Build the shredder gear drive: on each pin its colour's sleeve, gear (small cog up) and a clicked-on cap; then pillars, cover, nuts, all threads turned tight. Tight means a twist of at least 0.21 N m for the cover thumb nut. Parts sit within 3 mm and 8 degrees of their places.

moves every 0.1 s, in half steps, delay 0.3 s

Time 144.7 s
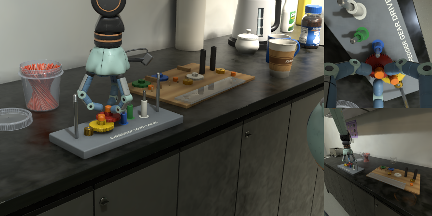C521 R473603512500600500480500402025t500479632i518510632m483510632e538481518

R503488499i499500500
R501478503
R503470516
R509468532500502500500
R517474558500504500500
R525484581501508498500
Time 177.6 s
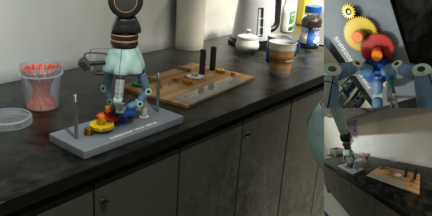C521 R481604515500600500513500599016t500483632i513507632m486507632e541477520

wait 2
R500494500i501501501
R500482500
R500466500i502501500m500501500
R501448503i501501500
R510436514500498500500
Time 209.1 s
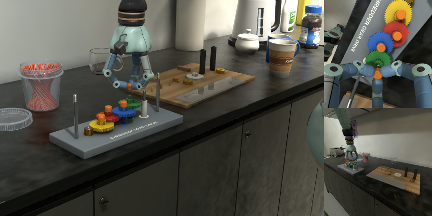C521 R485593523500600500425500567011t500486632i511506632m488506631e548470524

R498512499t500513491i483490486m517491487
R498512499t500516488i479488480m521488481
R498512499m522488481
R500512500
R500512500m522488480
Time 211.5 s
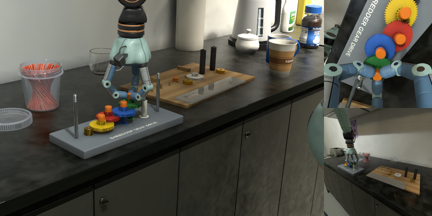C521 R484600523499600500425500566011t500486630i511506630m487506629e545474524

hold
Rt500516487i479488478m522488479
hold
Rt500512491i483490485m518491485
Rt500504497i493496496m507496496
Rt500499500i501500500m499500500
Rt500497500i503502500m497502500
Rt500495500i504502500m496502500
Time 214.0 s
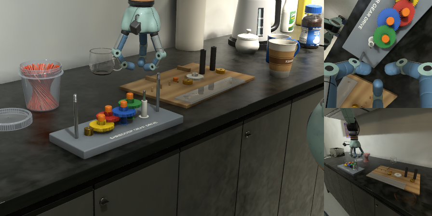C521 R491584537500600500417500556026t500479633i518510632m482510633e556464530

R543518589503464499500
R541520589500464500500
R541520589500464500500
R543520589503464499500
R544522587503464499500
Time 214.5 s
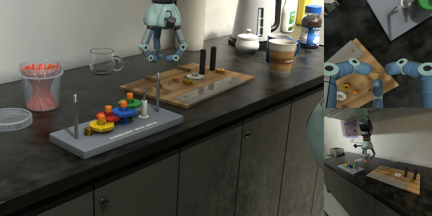C521 R503587562500600500403500526026t500479633i518510632m482510633e562463540

R543524589502464501500
R542526591502464501500
R542526591503468499500
R543528589503472499500
R539528582500476500500
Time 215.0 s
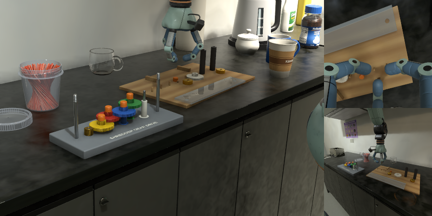C521 R515593587500600499400500492026t500479633i518510632m482510633e564467552

R536526572500482500500
R529526560503490499500
R521524547503494499500
R514520530
R508516515
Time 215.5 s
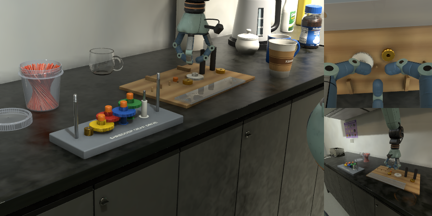C521 R526600610500600499405499468026t500479633i518510632m482510633e567474566

R503508505
hold
R500500500
hold
R500502500
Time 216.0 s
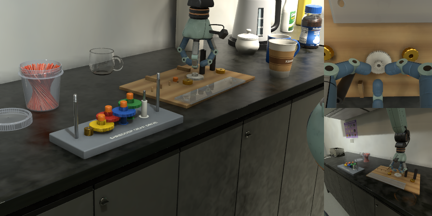C521 R529605617500600499406500465026t500479633i518510632m482510633e567479570

R500508500
R498516499
R498522499
R498526499
R498522499
R498516499
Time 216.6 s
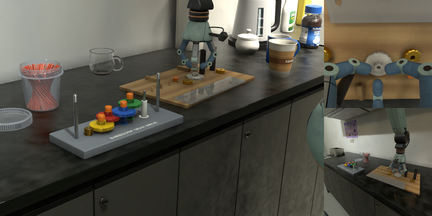C521 R529607617500600500406500465026t500479633i518510632m482510633e566480571

R500510500
R500508500
hold
hold
hold
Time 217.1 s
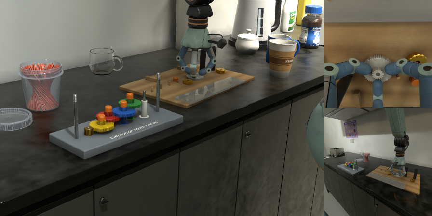C521 R529612617500600500406500465026t500479633i518510632m482510633e565483573

Rt500505500i496498500m504498500
hold
Rt500505500i496498500m504498500
Rt500504500i496497500m504498500
Rt500504500i496497500m504498500
Rt500504500i498499500m504498500
Rt500501499i498499498m502499498
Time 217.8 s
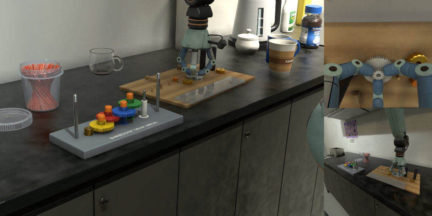C521 R529612617500600500406500465017t500484633i515509632m486508633e565483573

Rt500502497i495497496m505497496
Ri494497496
hold
R500496500i495498497
R500488500
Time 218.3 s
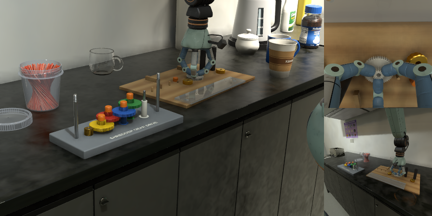C521 R529612617500600500406500465013t500486633i513507632m488507633e565483573

R497476495
R494466486
R488458467500502500500
R481456448500504500500
R473454433500504500500
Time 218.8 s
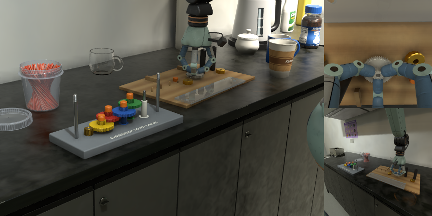C521 R529610617500600500406500465012t500486632i512507632m488507632e565481572

R469456421500506500500
R465460413498506499500
R465464413498508499500
R465466413497508501500
R466466409497508501500
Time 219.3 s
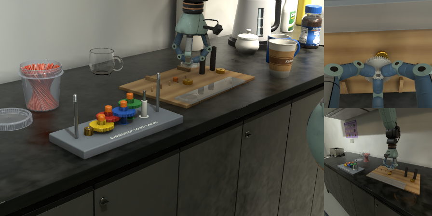C521 R523598602500600501405500469012t500486632i512507632m488507632e566471560

R465468411500508500500
R463470411500508500500
R464472409498508499500
R463474411498508499500
R462476408497508501500
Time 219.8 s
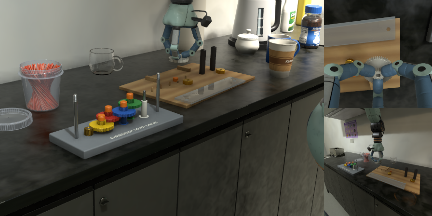C521 R513588577500600501403500476012t500486632i512507632m488507632e566462547

R462478408497508501500
R463482406498508499500
R464490409498506499500
R465502413497506501500m504496497
R469514419
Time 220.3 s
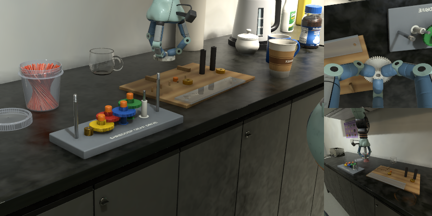C521 R503581552500600500401500483012t500486632i512507632m488507632e565459535

R476524438500504500500
R482534459
R488536477
R497528491
R501518498
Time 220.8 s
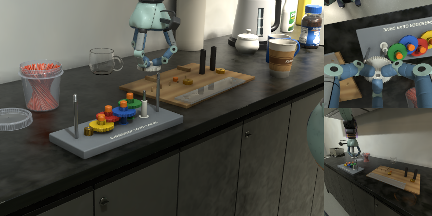C521 R494583530501600500401501489012t500486632i512507632m488506632e559461527

hold
hold
hold
R498504499
R496510499
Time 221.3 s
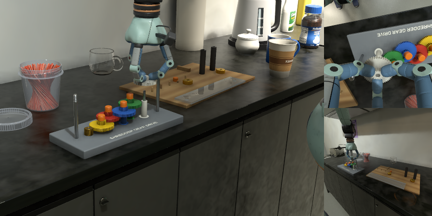C521 R493589527500600500401500489012t500486632i512507632m488506632e555464526

R496514499
R498514499
R500514500
R502512501i497497498m505498497
R500512500
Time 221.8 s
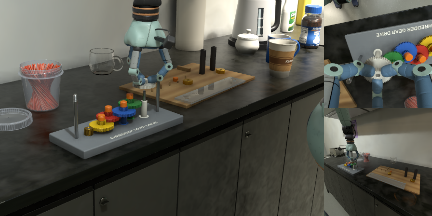C521 R492591526500600500401500489012t500486632i512507632m488506632e553465526

R500510500
R500510500
R500512500
R500516500
R500520500
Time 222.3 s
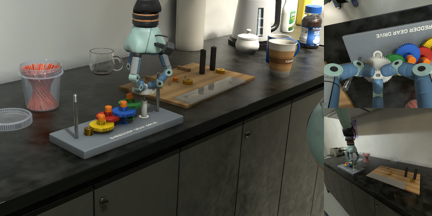C521 R493595526500600500401500489012t500486632i513506632m488506632e552467526

R500518500
R500514500
R500510500
R500506500i495499497m504497497
hold
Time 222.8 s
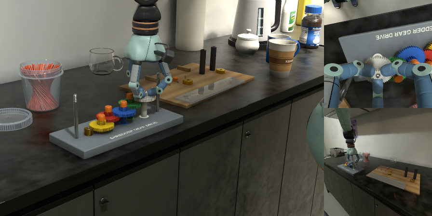C521 R492599526500600500401500489012t500486632i513506632m488506632e549469526

hold
hold
hold
hold
hold
